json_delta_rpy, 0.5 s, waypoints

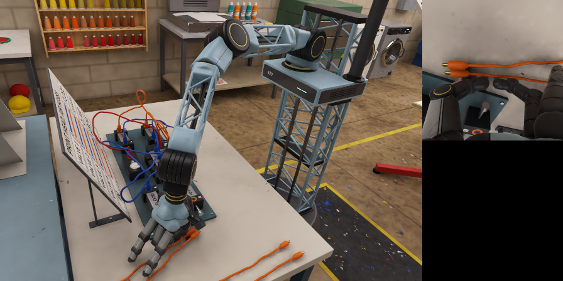R 867 400 5, 5 2 -100, 94 34 6, 6, tips 0 -19 155, 30 120 161, 0 11 156, -30 121 159. Base. Camera 1107 930 746, -46 -71 -54, -87 49 8

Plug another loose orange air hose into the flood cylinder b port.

{"arm": {"position": {"x": -18.1, "y": 57.8, "z": 0.4}, "rotation": {"roll": 0.0, "pitch": -0.3, "yaw": 0.0}, "grip": 0.11, "thumb": {"thumb_x": 0.0, "thumb_y": -2.0, "thumb_z": 3.0}, "index": {"index_x": 0.0, "index_y": 5.0, "index_z": -4.0}, "middle": {"middle_x": 0.0, "middle_y": 8.0, "middle_z": 4.0}, "ring": {"ring_x": 0.0, "ring_y": 3.0, "ring_z": -2.0}}, "base": {"forward": 0.2, "left": 0.0, "turn_left": 0.0}}
